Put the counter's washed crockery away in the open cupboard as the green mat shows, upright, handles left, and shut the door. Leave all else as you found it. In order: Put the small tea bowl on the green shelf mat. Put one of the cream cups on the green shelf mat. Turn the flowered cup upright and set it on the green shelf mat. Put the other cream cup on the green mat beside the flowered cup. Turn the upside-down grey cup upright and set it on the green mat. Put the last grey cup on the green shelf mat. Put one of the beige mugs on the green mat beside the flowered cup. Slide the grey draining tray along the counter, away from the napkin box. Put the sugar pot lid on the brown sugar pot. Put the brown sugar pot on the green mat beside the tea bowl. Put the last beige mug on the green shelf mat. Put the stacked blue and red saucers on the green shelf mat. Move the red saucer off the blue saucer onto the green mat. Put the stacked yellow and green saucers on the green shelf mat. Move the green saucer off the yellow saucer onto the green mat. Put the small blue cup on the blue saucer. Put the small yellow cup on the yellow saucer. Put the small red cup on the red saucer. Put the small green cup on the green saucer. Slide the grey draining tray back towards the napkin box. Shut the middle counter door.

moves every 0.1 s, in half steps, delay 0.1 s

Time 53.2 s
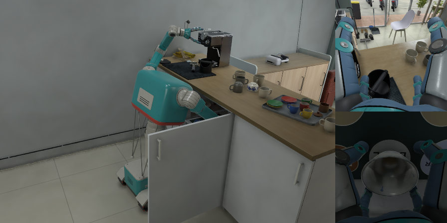C526 R659780742503600502529497596090t500448623i552500623m500552623r448500623e597743706 L566615831599514508516424437126t500573623i573500623m500427623r427500623e489660871

R494488497512500476500
R494486497514500471500
R493484496515500470500
R490482496515500470500
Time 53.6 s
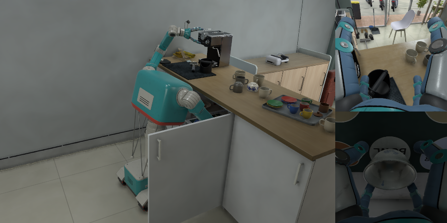C526 R659778742522597511527483595090t500448623i552500623m500552623r448500623e591750701 L566615831599514508516424437126t500573623i573500623m500427623r427500623e489660871

R486480495515500470500
R477478489512500473500
R464480482511500477500
R453482477510500481500
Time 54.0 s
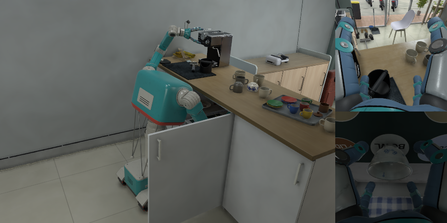C526 R656773741542589521522468592090t500448623i552500623m500552623r448500623e581758695 L566615831599514508516424437126t500573623i573500623m500427623r427500623e489660871

R446484473507500487500
R449486475504500493500
R460490481503500494500
R479494488
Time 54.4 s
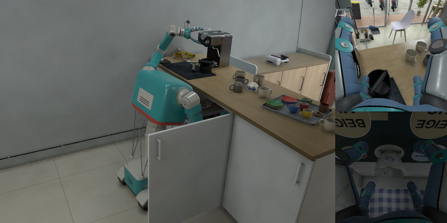C526 R645771735549584525519462591090t500448623i552500623m500552623r448500623e570764688 L566615831599514508516424437126t500573623i573500623m500427623r427500623e489660871

R493496496
hold
hold
hold
B494500499
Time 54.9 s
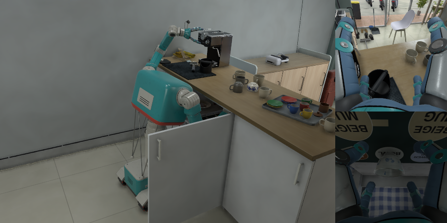C526 R643770735550583525519462590090t500448623i552500623m500552623r448500623e567765686 L566615831599514508516424437126t500573623i573500623m500427623r427500623e489660871

B483500498
B472500497
B462500495
B453500493
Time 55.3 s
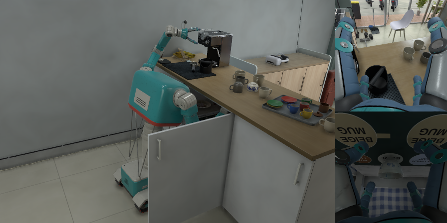C526 R634770728550583525519462590090t500448623i552500623m500552623r448500623e558765680 L557615825599514508516424437126t500573623i573500623m500427623r427500623e479659864

B444501491
B438501490
B435500491
B434500491
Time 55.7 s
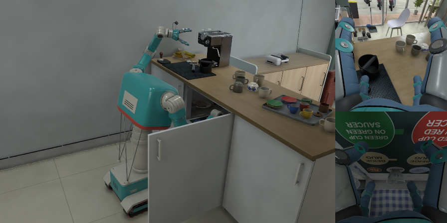C526 R616770714550583524520462590090t500448623i552500623m500552623r448500623e542765669 L540615811599514506515424437126t500573623i573500623m500427623r427500623e466659854

B435500490
B438500490
B445500490
B452500489
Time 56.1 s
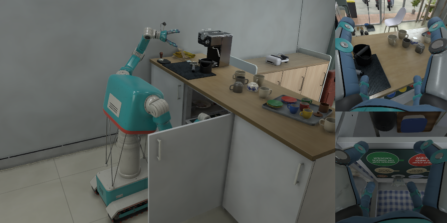C526 R590770696551583523522462590090t500448623i552500623m500552623r448500623e513765650 L516615794599514505514424436126t500573623i573500623m500427623r427500623e440659837

B461500490
B472500491
B484500492
B492500495
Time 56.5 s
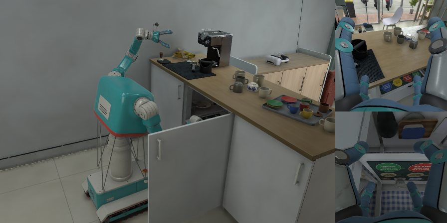C526 R580770688551583523523462590090t500448623i552500623m500552623r448500623e503765643 L506615787599514504513424436126t500573623i573500623m500427623r427500623e432659831

B488500501
B477499508
B465499514
B455500517
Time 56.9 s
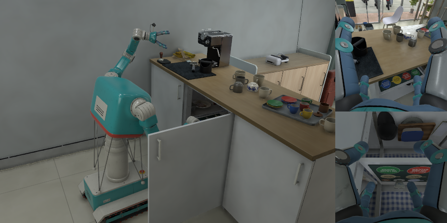C526 R574770686551583523521462590090t500448623i552500623m500552623r448500623e497765640 L499615784599514505514424437126t500573623i573500623m500427623r427500623e425660827

B447500522
B440500528
R497496500 L494496500 B437500529
B438501530
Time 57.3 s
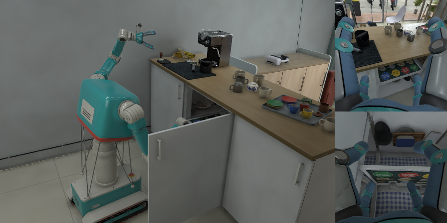C526 R554770680549583526517462591090t500448623i552500623m500552623r448500623e481765631 L474615774599514510517424437126t500573623i573500623m500427623r427500623e399659814

B441501531
B448502529
B456503528
B468503526
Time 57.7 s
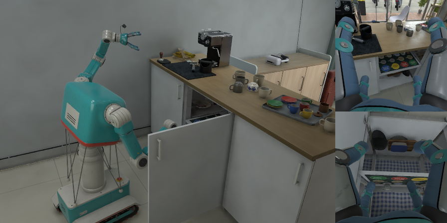C526 R534770673548583528512462592090t500448623i552500623m500552623r448500623e464765621 L449615764598514516520424438126t500573623i573500623m500427623r427500623e372660799

B481503525
L500498500
hold
hold
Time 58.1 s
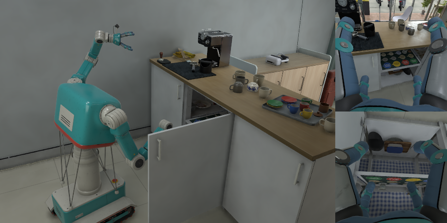C526 R529770675547583530508462592090t500448623i552500623m500552623r448500623e458765618 L440615762597514520523424439126t500573623i573500623m500427623r427500623e359660793

L497494494
R500494497
hold
hold
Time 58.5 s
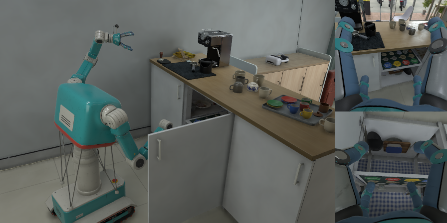C526 R529770676547583531508462592090t500448623i552500623m500552623r448500623e459765619 L440615762597514520523424439126t500573623i573500623m500427623r427500623e358659792

hold
B500500500
R499494507500498500500
R496488521503494500500
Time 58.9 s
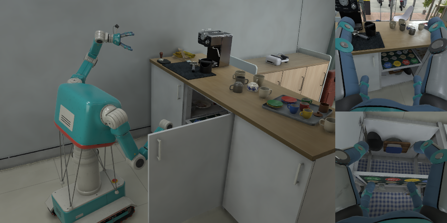C526 R528770676546583531508462592090t500448623i552500623m500552623r448500623e459765618 L439615762597514520523424439126t500573623i573500623m500427623r427500623e358659792

R494482538504490501500e519492512
R488474555506484500500e530488515
R486464570507478501500e537482522
R482458582507476501500e542476529
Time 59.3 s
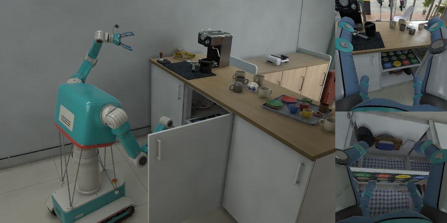C526 R527766686543582538499459591090t500448623i552500623m500552623r448500623e463764621 L439615762597514520523424439126t500573623i573500623m500427623r427500623e358660792

R475450592507472501500e549470536
R465446597507468501500e554464539
R458440598504466501500e559456543
R452436596501464501500e560446547
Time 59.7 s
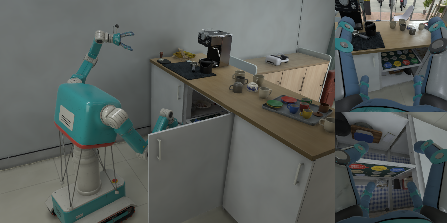C526 R521756706533580550480455587090t500448623i552500623m500552623r448500623e473758629 L440615762597514520523424439126t500573623i573500623m500427623r427500623e358660792

R448434591497462500500e562438548
R448434583494464500500e562428548
R447434572492466500500e562418548
R450434560487468499500e557410547
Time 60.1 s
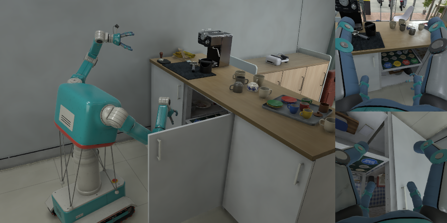C526 R510742726519582554458457580090t500448623i552500623m500552623r448500623e486744639 L440615762597514520523424439126t500573623i573500623m500427623r427500623e358659792

R456436549483472497500e552402544
R464436535482478499500e546396539
R473434522480484498500e540390533
R485434513479488496500e534386528
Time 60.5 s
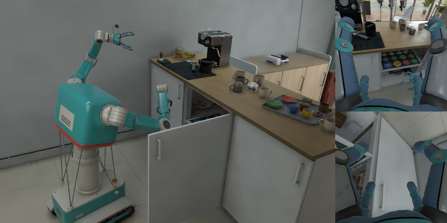C526 R501729735510588546442468575090t500448623i552500623m500552623r448500623e498723649 L439615762597514520523424439126t500573623i573500623m500427623r427500623e358659792

R493430504479494496500e527382524
R501426496480500498500e519384515
R508420489482504499500e511384508
R511416483482510499500e506384500
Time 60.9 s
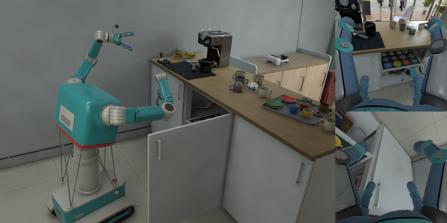C526 R500715736511594532439481577090t500448623i552500623m500552623r448500623e504698654 L439615762597514520523424439126t500573623i573500623m500427623r427500623e358659792

R515416479486514500500e500392497
R515412476489516500500e494400489
R515410473493516502500e491408486
R514412471496518501500e488414483 Le499502501
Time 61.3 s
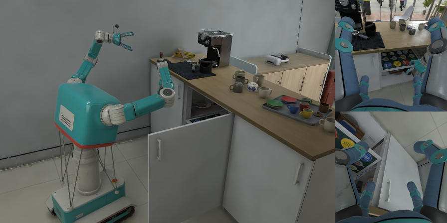C526 R503697731514597521448490585090t500448623i552500623m500552623r448500623e504675653 L440615762597514520523424439126t500573623i573500623m500427623r427500623e358659792

R512416470497518503500e486420480
R509418470499516504500e484428479
R508428472501514504500e487444479
R507438476501514504500e486452480
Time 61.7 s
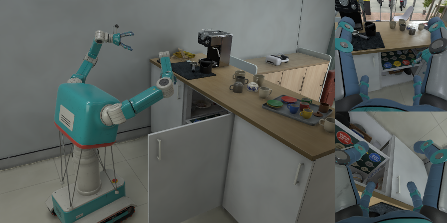C526 R506679725514597517459490591090t500448623i552500623m500552623r448500623e501657649 L439615762597514520523424439126t500573623i573500623m500427623r427500623e358659792

R504446479501512504500e487462485
R501454482503510503500e490468485
R500466486503506503500e493478487
R500478492501504501500e494486492
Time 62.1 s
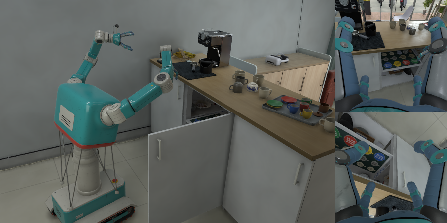C526 R507668720512598518468487594090t500448623i552500623m500552623r448500623e498647645 L439615762597514520523424439126t500573623i573500623m500427623r427500623e358660792

R499488496
hold
hold
hold
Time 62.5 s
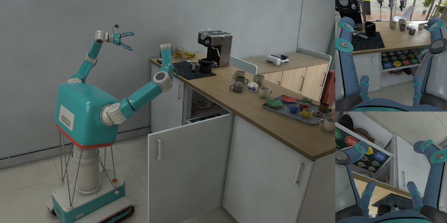C526 R507667720512598518468486594090t500448623i552500623m500552623r448500623e497646644 L439615762597514520523424439126t500573623i573500623m500427623r427500623e358660792

hold
R499498499
hold
hold
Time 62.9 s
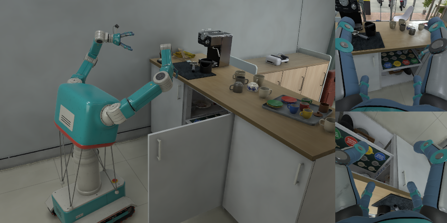C526 R507667720512598518468487594090t500448623i552500623m500552623r448500623e497646644 L439615762597514520523424439126t500573623i573500623m500427623r427500623e358660792

hold
B499500498
B496500492
B492500483
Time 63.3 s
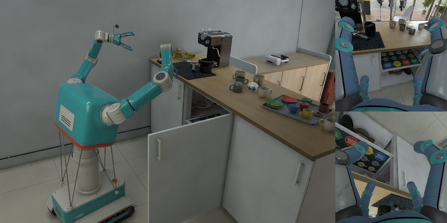C526 R507668719512598518469487594090t500448623i552500623m500552623r448500623e497646644 L440615762597514520523424439126t500573623i573500623m500427623r427500623e358660792

B487500475
R499496496 L499496496 B483499468
B479498460
R499498496 B476497451
